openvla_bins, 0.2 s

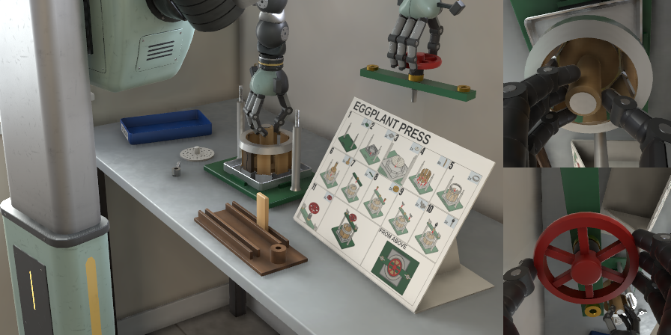R 346 -230 1599, 0 92 39, -71 28 -65, 93, tips 0 -57 145, 23 48 146, 0 54 147, -23 50 147. L 39 -99 1858, -4 93 38, 93 -10 35, 29, tips 0 21 145, 23 -15 145, 0 -26 147, -23 -16 145. Base. Camera 780, 0 -92 -39

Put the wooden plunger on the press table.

128 128 128 128 128 128 159 128 128 128 128 128 128 128 128 128 128 128 128 128 114 121 128 128 128 29 128 127 127 128 128 128 128 130 127 128 128 128 128 128 128
